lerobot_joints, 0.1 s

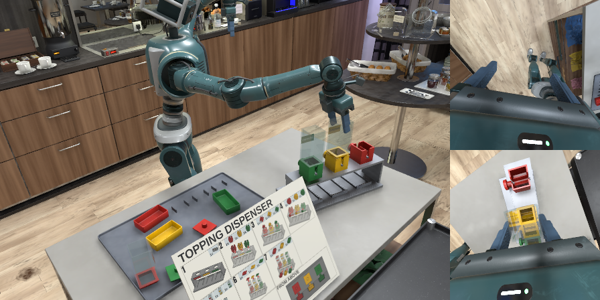R joints 91 57 -68 46 -97 93 -31, 567 -546 281, 26 9 -96, 32 -95 0, 56. L joints 157 64 -117 116 -50 110 -128, 301 291 430, 0 0 -100, 0 -100 0, 110. Torso joints 494. Base. Camera 124 -1580 831, 5 86 -50, 99 -9 -6
{"right_j1.pos": 91.2, "right_j2.pos": 56.8, "right_j3.pos": -68.1, "right_j4.pos": 45.6, "right_j5.pos": -97.5, "right_j6.pos": 92.8, "right_j7.pos": -30.7, "right_grip.pos": 51, "left_j1.pos": 157.2, "left_j2.pos": 64.3, "left_j3.pos": -116.7, "left_j4.pos": 115.8, "left_j5.pos": -49.9, "left_j6.pos": 109.7, "left_j7.pos": -128.1, "left_grip.pos": 100, "t1.pos": 494.2, "forward.pos": 0.0, "left.pos": 0.0, "turn_left.pos": 0.0}

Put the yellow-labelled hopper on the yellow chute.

{"right_j1.pos": 90.1, "right_j2.pos": 57.1, "right_j3.pos": -68.0, "right_j4.pos": 46.1, "right_j5.pos": -97.1, "right_j6.pos": 91.9, "right_j7.pos": -30.6, "right_grip.pos": 47, "left_j1.pos": 157.2, "left_j2.pos": 64.3, "left_j3.pos": -116.7, "left_j4.pos": 115.8, "left_j5.pos": -49.9, "left_j6.pos": 109.7, "left_j7.pos": -128.1, "left_grip.pos": 100, "t1.pos": 494.2, "forward.pos": 0.2, "left.pos": 0.1, "turn_left.pos": 0.0}
